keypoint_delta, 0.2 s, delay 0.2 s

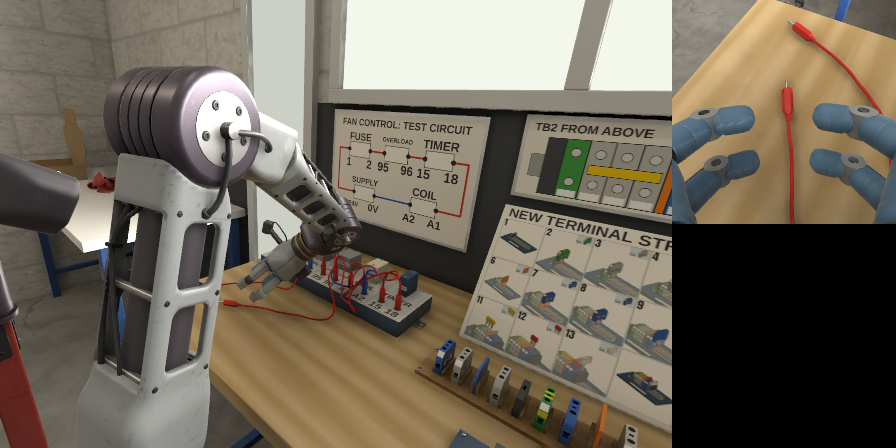R -167 379 676, -72 67 17, 23 0 97, 37, tips 18 -27 131, 18 27 131, -18 26 130, -18 -26 130. Base. Camera 1246, 2 32 95, 100 -5 0

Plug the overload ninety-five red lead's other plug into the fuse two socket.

R497505500502501504500502496t500501500i500499500m500500500r500501500 B500500500
